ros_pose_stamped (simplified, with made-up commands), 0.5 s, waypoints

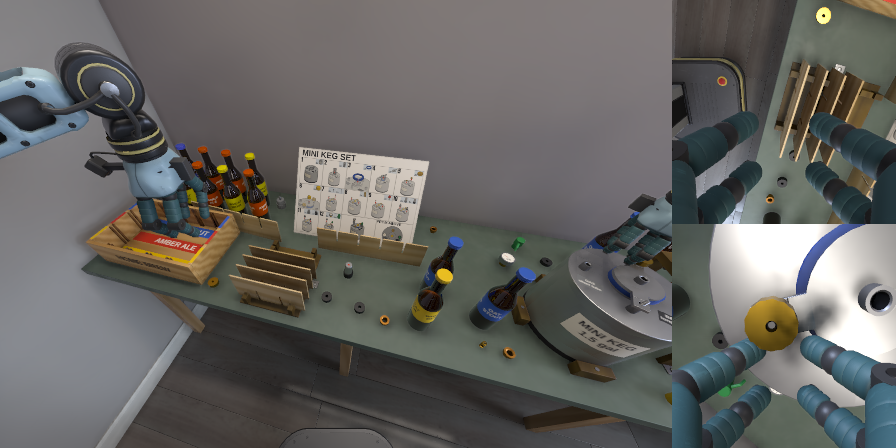R 467 -637 954, 0 0 -100, -62 78 0, 20, tips 18 -18 131, 19 18 131, -19 17 131, -19 -17 131. L 439 264 1071, 0 0 -100, 100 0 0, 30, tips 18 23 131, 19 -23 131, -19 -23 131, -19 23 131. Base. Head 0 45. Camera 136 1 1369, 70 0 -71, 0 -100 0
right_pose: {position: {x: 0.4670, y: -0.6372, z: 0.9537}, orientation: {x: -0.330, y: 0.944, z: 0.001, w: 0.002}}
right_gripper: {position: 0.0201}
right_thumb: {thumb_x: 0.0178, thumb_y: -0.0185, thumb_z: 0.1313}
right_index: {index_x: 0.0186, index_y: 0.0179, index_z: 0.1310}
right_middle: {middle_x: -0.0186, middle_y: 0.0167, middle_z: 0.1312}
right_ring: {ring_x: -0.0186, ring_y: -0.0167, ring_z: 0.1312}
left_pose: {position: {x: 0.4388, y: 0.2636, z: 1.0713}, orientation: {x: 0.706, y: 0.708, z: 0.000, w: 0.001}}
left_gripper: {position: 0.0303}
left_thumb: {thumb_x: 0.0184, thumb_y: 0.0231, thumb_z: 0.1307}
left_index: {index_x: 0.0186, index_y: -0.0234, index_z: 0.1311}
left_middle: {middle_x: -0.0186, middle_y: -0.0226, middle_z: 0.1311}
left_ring: {ring_x: -0.0186, ring_y: 0.0226, ring_z: 0.1309}
base: {forward: 0.0000, left: 0.0000, turn_left: 0.000}
head: {pan: -0.001, tilt: 0.786}

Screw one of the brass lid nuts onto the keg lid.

right_pose: {position: {x: 0.4643, y: -0.6404, z: 0.9522}, orientation: {x: -0.329, y: 0.944, z: 0.001, w: 0.001}}
right_gripper: {position: 0.0364}
right_thumb: {thumb_x: 0.0194, thumb_y: -0.0290, thumb_z: 0.1312}
right_index: {index_x: 0.0186, index_y: 0.0242, index_z: 0.1312}
right_middle: {middle_x: -0.0186, middle_y: 0.0242, middle_z: 0.1313}
right_ring: {ring_x: -0.0186, ring_y: -0.0242, ring_z: 0.1313}
left_pose: {position: {x: 0.4379, y: 0.2617, z: 1.0722}, orientation: {x: 0.706, y: 0.708, z: 0.000, w: 0.001}}
left_gripper: {position: 0.0310}
left_thumb: {thumb_x: 0.0184, thumb_y: 0.0233, thumb_z: 0.1308}
left_index: {index_x: 0.0186, index_y: -0.0235, index_z: 0.1311}
left_middle: {middle_x: -0.0186, middle_y: -0.0229, middle_z: 0.1312}
left_ring: {ring_x: -0.0186, ring_y: 0.0235, ring_z: 0.1312}
base: {forward: 0.0000, left: -0.0001, turn_left: -0.001}
